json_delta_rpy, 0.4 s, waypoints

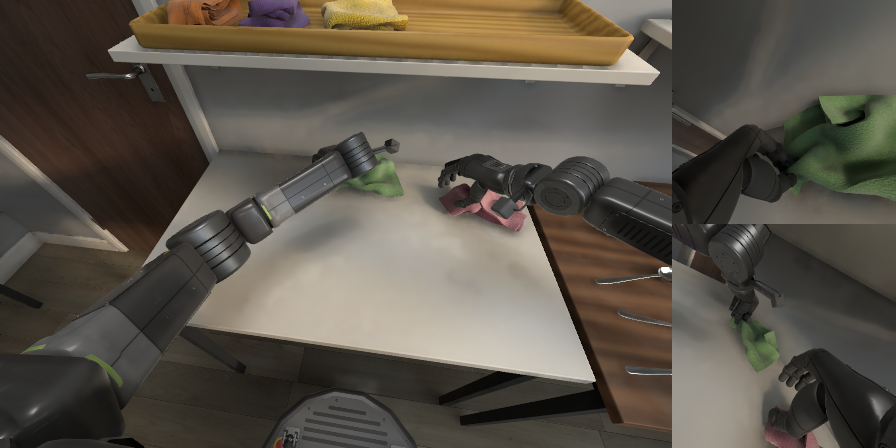R 588 -182 96, 27 21 -94, 74 58 35, 40, tips 15 19 124, 21 74 125, 4 74 125, -13 75 121, -27 76 110. L 672 99 35, 15 10 -98, -83 -52 -18, 2, tips 17 -34 125, 25 -50 125, 7 -52 128, -13 -47 122, -28 -49 109. Base. Head 8 46. Camera 120 9 535, 61 10 -78, 14 -99 -2

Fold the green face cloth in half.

{"right": {"position": {"x": -0.6, "y": 0.1, "z": 0.1}, "thumb": {"thumb_x": 0.1, "thumb_y": -0.4, "thumb_z": 0.0}, "index": {"index_x": 0.0, "index_y": 0.1, "index_z": 0.0}, "middle": {"middle_x": 0.0, "middle_y": 0.1, "middle_z": 0.0}, "ring": {"ring_x": 0.0, "ring_y": 0.2, "ring_z": 0.0}, "little": {"little_x": 0.1, "little_y": 0.2, "little_z": 0.0}}, "left": {"position": {"x": -11.3, "y": 8.5, "z": 4.0}, "rotation": {"roll": 1.2, "pitch": -2.5, "yaw": -12.2}, "grip": 0.00, "thumb": {"thumb_x": 1.9, "thumb_y": -30.7, "thumb_z": -13.2}, "index": {"index_x": -5.3, "index_y": 14.5, "index_z": -6.7}, "middle": {"middle_x": -2.2, "middle_y": 11.6, "middle_z": -6.4}, "ring": {"ring_x": 0.0, "ring_y": -0.1, "ring_z": -0.1}, "little": {"little_x": 0.2, "little_y": -0.7, "little_z": 0.0}}, "base": {"forward": -0.7, "left": 0.0, "turn_left": 0.0}, "head": {"pan": 0.1, "tilt": 0.0}}
